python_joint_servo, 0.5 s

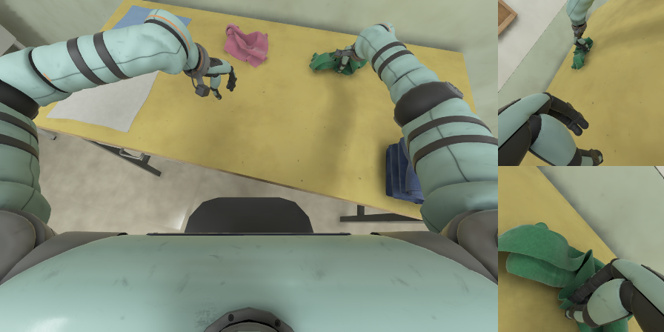R joints 68 38 -49 31 68 -51 38, 717 -370 813, 1 0 -100, 97 -24 1, 0, tips 12 31 105, 18 43 106, 2 43 105. L joints 73 55 -61 117 81 -73 56, 481 69 942, 0 0 -100, -72 69 0, 30, tips 13 -18 105, 17 -61 105, 4 -61 106. Torso joints 230. Base. Head 0 63. Camera 125 0 1326, 32 0 -95, 0 -100 0
right.servo_j([1.188, 0.663, -0.849, 0.546, 1.179, -0.890, 0.655])
right.gripper.move(0.000)
right.move_thumb(0.012, 0.031, 0.105)
right.move_index(0.018, 0.043, 0.106)
right.move_middle(0.002, 0.043, 0.105)
left.servo_j([1.266, 0.963, -1.071, 2.036, 1.419, -1.272, 0.981])
left.gripper.move(0.030)
left.move_thumb(0.013, -0.018, 0.105)
left.move_index(0.017, -0.061, 0.105)
left.move_middle(0.004, -0.061, 0.106)
torso.move(0.230)
base.move(0.000, 0.000, 0.000)
head.move(-0.001, 1.100)

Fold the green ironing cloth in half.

right.servo_j([1.144, 0.751, -0.844, 0.741, 1.182, -0.976, 0.731])
right.move_thumb(0.017, 0.067, 0.085)
right.move_index(0.016, 0.020, 0.092)
right.move_middle(0.005, 0.030, 0.098)
left.servo_j([1.266, 0.964, -1.070, 2.039, 1.419, -1.273, 0.984])
left.gripper.move(0.031)
left.move_thumb(0.012, -0.018, 0.105)
head.move(-0.002, 1.099)
